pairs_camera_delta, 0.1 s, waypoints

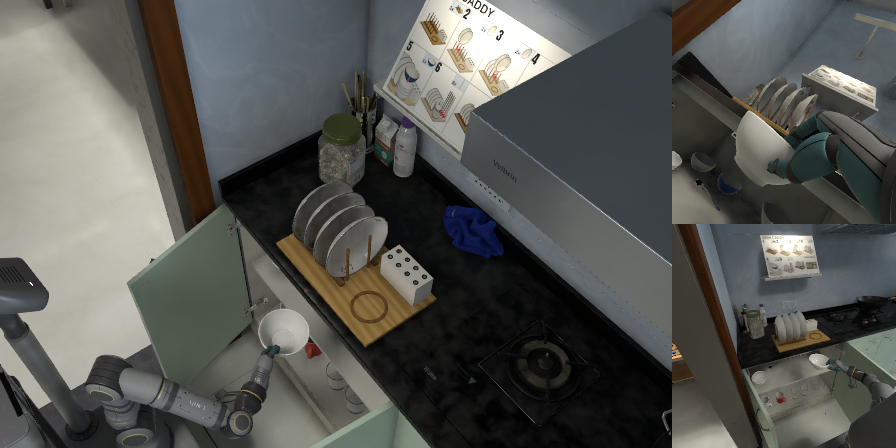R -164 336 1761, 25 -21 94, 34 -89 -29, 3, tips 13 31 104, 17 47 105, 4 47 104. Base. Camera 2323, 0 -64 -77

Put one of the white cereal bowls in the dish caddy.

position x=+29 y=-37 z=-83 rotation rx=-1.2 ry=+1.0 rz=+2.7 grip=-3 thumb thumb_x=+4 thumb_y=+23 thumb_z=-10 index index_x=+0 index_y=-11 index_z=-4 middle middle_x=-1 middle_y=-5 middle_z=-3 | base forward=-1 left=+0 turn_left=+0.0
